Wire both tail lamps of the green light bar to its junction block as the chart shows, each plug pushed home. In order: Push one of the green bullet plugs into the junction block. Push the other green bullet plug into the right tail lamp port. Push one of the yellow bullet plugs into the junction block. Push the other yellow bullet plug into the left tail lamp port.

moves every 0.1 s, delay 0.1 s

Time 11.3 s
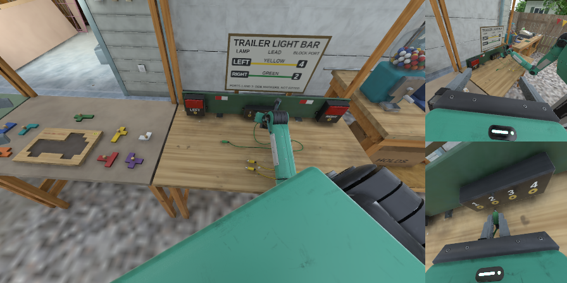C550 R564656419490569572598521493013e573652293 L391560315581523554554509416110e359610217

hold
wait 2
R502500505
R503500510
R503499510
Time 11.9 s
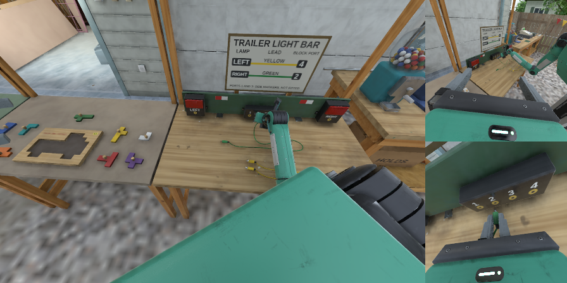C550 R564656420490569572598521493013e573652294 L391560315581523554554509416110e359610218

R502499507
R501499507501500500500
R501499508
R501498510
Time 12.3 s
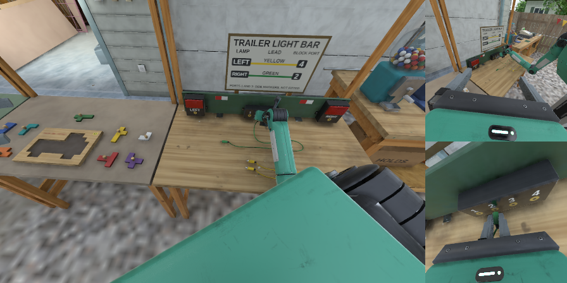C550 R565657424490569572598520493013e573651297 L391560315581523554554509416110e359610217

R501498512
R501499511
hold
R500498502
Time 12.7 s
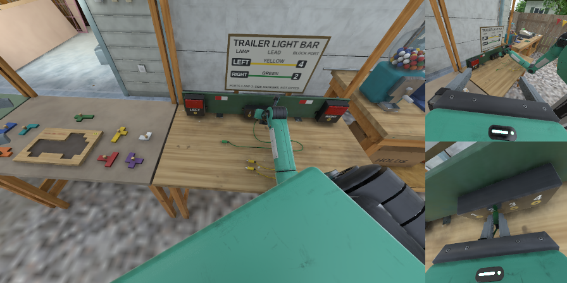C550 R565657427490570571598520493013e574650301 L391560315581523555554509416110e359610218

R500498498
R500498497
hold
R499498497
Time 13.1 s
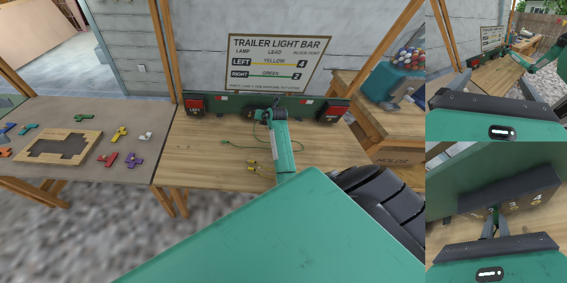C550 R565657426491569572598520493013e574650298 L391560315581523554554509416110e359610217

hold
R499498497500500501516
hold
hold
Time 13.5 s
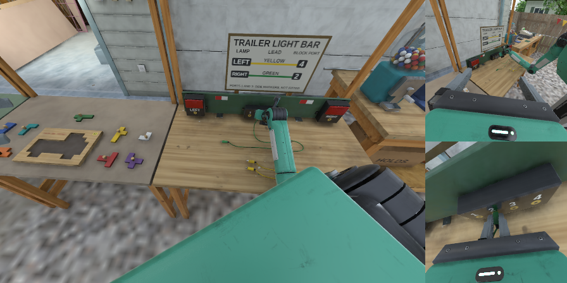C550 R565657426490569572598521493021e573650298 L391560315581523554554509416110e359610217

hold
R501498499
R502491494500498499500
R503483488501495499500
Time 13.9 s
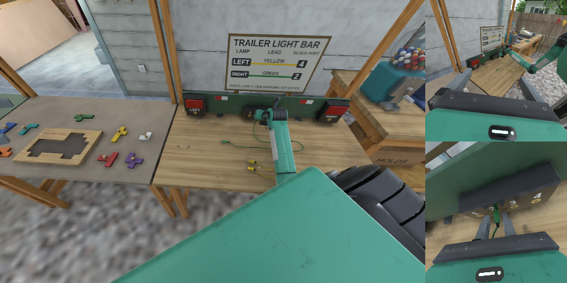C550 R565656425490569572597521493029e574650298 L391560315581523554554509416110e359610217

R502481484501490499500
R499483483502484498500e522496494
R494488483502481498500
R489491484502481498500
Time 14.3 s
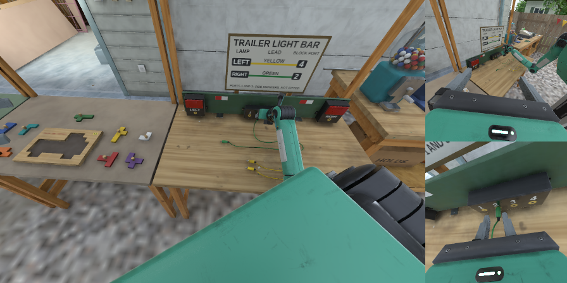C550 R565649419481568571598519508029e581649295 L391560315581523554554509416110e359610218

R483495483502481498500
R478498483502480498500
R476499484501480498500
R477500484501481498500
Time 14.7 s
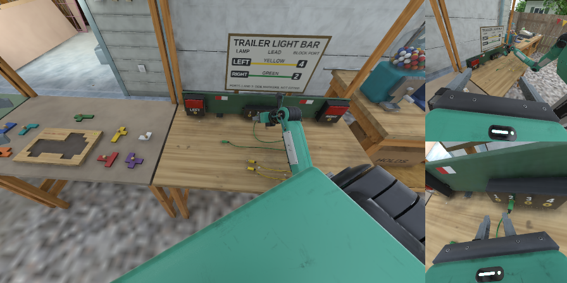C550 R558647412464567565592515536029e590647292 L391560315581523554554509416110e359610218

R477501484502481498500e508497500
R477501484502481498500e506497502
R477500484502481498500e507495504
R477500484502480498500e507494506
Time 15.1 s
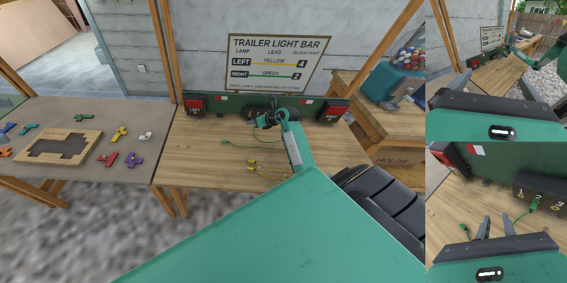C550 R547648406449567553578511561029e594645292 L391560315581523554554509416110e359610218

R477501484502480498500
R477501484502481498500
R478502484502481498500
R479503483501481498500
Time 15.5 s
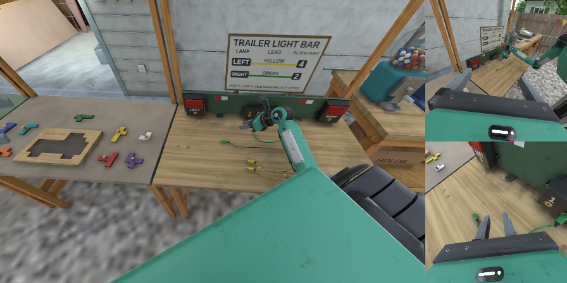C550 R537648399438568538557506582029e597643294 L391560315581523554554509416110e359610218

R480505483501481498500e500497510
R482507483502481498500
R483508484502481498500
R486509486502482498500
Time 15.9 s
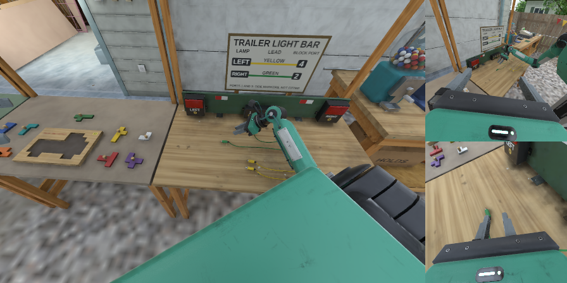C550 R529651393432570523535503594029e598641298 L391560315581523554554509416110e359610218

R490508489501486499500
R493506491501490499500
R496504494
R499501497500498500500
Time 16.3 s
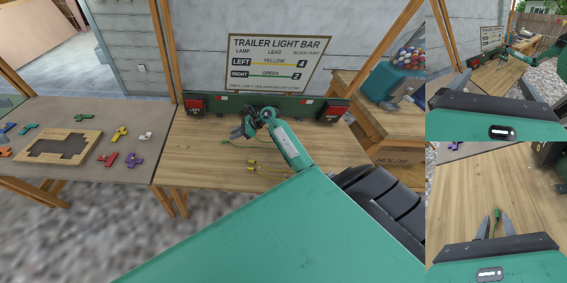C550 R523655387430571507510500599029e599640301 L391560315581523554554509416110e359610217

hold
hold
hold
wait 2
R495508501
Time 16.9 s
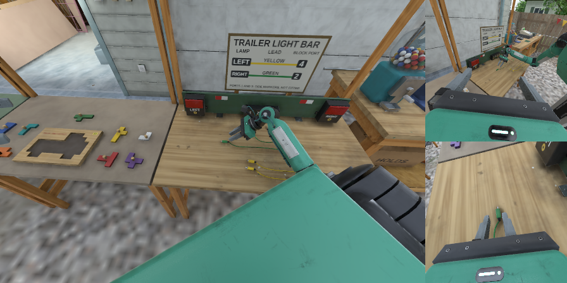C550 R523656386430571506509500600029e599639301 L391560315581523554554509416110e359610218

R490517503500501500500e487507500
R489519503
R491515502
R492513501
